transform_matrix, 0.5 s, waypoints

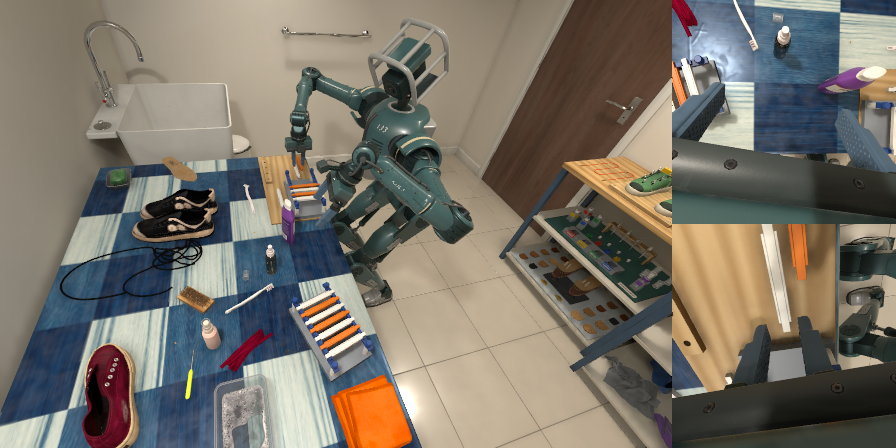R 381 -167 817, 0 1 -100, -100 -7 0, 28. L 428 369 1015, 50 -8 -86, -18 -98 -1, 110. Base. Camera 622 1001 1594, -27 -67 -69, -96 28 10
right matrix: 0.065 -0.998 0.001 0.381 -0.998 -0.065 0.007 -0.167 -0.007 -0.001 -1.000 0.817; gripper: 0.028
left matrix: 0.849 -0.178 0.497 0.428 -0.157 -0.984 -0.084 0.369 0.504 -0.007 -0.864 1.015; gripper: 0.110
base: 0.000 0.000 0.000

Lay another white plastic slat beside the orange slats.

right matrix: 0.006 -1.000 -0.001 0.381 -1.000 -0.006 0.010 -0.186 -0.010 0.001 -1.000 0.792
